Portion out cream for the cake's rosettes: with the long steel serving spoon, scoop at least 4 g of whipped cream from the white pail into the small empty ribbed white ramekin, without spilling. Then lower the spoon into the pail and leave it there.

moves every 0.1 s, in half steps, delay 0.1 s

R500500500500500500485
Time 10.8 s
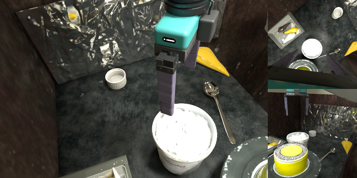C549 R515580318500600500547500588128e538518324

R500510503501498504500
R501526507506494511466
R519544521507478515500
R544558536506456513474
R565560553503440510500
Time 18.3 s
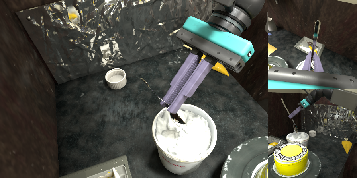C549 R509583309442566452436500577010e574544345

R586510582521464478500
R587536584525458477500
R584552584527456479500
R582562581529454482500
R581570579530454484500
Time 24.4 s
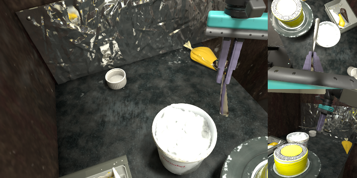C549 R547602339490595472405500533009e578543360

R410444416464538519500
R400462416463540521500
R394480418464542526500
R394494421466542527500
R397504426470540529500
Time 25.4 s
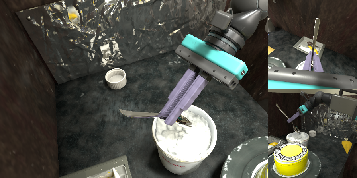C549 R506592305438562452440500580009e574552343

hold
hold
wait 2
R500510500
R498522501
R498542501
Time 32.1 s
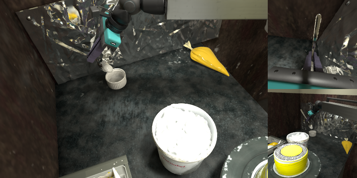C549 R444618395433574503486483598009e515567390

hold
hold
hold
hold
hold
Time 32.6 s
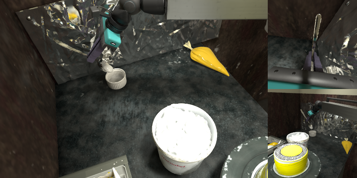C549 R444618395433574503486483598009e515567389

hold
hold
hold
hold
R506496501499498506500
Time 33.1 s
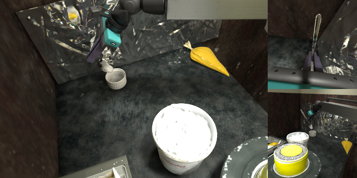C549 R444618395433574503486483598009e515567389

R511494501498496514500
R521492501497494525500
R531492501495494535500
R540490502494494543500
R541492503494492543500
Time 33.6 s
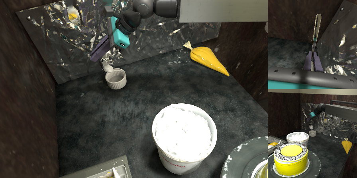C549 R448617395422562499486483597009e527574392

R535496503496494537500
R527500502497496528500
R522500503497496522500
R521500504496496521500
R521500504496496521500
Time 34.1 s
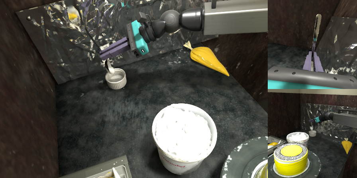C549 R456616396407535493486483597009e546589396

R520502502498496520500
R517502502498496517500
R517504502497496518500
R517504502497496518500
R517504502498498517500
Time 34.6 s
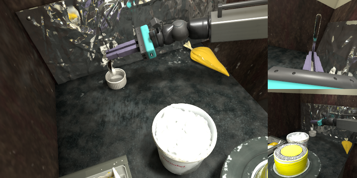C549 R461617397402519489486483598009e553600399

R512500503500498513500
hold
R503498500500500503500
hold
hold
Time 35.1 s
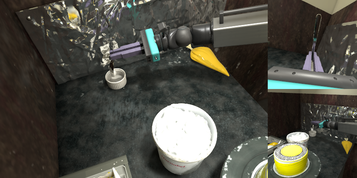C549 R464617397401510488486483597009e557606400

hold
hold
R499496498
R500490500
R500486500
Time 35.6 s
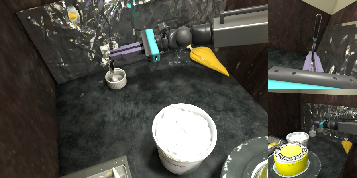C549 R464617397401510488486483598009e557605400

R500482500
R500480500
R500480500
R500480500
R500480500
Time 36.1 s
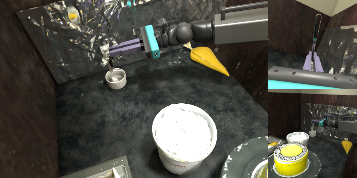C549 R464613397401510488486483598009e557602400

R500482500
R500488500
hold
hold
hold
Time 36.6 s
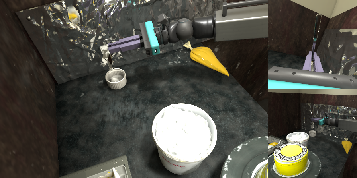C549 R464609397401510488486483598009e557599400

hold
hold
hold
hold
hold
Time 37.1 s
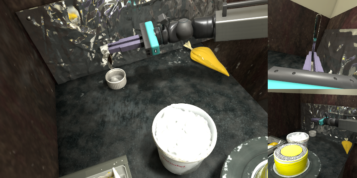C549 R464609397401510488486483598009e557599400

hold
hold
hold
hold
hold
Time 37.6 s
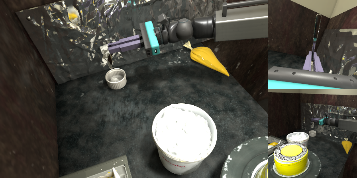C549 R464609397401510488486483598009e557599400

hold
hold
hold
R503488490500500497500
R507474479501498492500
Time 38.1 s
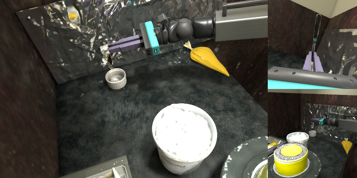C549 R464609397401510488486483598009e557599400

R509462467501498489500
R512456460503498488500
R512456457502498486500
R514454450503496485500
R519452444503496485500
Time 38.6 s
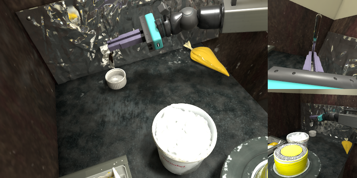C549 R466601389403520487483483597009e559585393

R521452440502496483500
R527450428499496480500
R534448414497494477500
R542452402494492474500
R549458397490492475500
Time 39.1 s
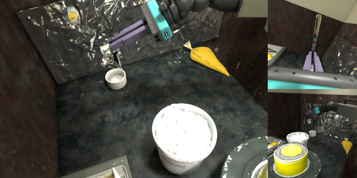C549 R473588371408536483476485596009e562564380

R553470396490490477500
R556480394489490480500
R558490393493488485500
R559498391496488488500
R561502393498490491500
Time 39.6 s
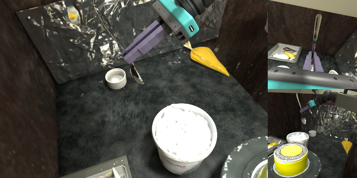C549 R487581344419552473467498594009e568549363

R559504394501490492500
R557510396502490493500
R553518399502490493500
R539540420500492497500
R522564447498496501500
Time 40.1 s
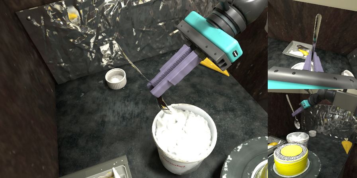C549 R502583316425557467459500591009e578548343

R510578474497498505500
R505578493497498505500
R504576502498498504500
R505576503498500504500
R505574503498500504500
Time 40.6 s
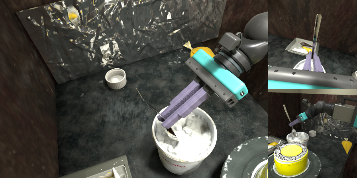C549 R505602309424554464457500590009e583565339

R507572505498500504500
R505560503
R501546502
R500532500
R500520500
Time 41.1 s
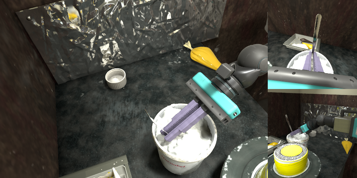C549 R506619310423552463457500590009e585581340

R500510500
hold
hold
hold
hold
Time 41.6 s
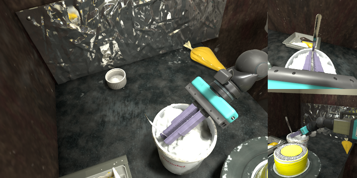C549 R506622310423552463457500590009e585583340

hold
hold
R501498502
hold
R500498500
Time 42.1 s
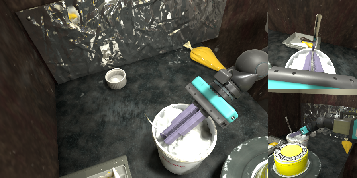C549 R506621310423552463457500590009e585583340

hold
hold
hold
hold
hold
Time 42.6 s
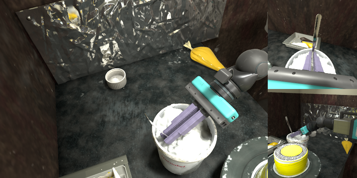C549 R506621310423552463457500590009e585583340

hold
R500500500500500500522
hold
hold
hold
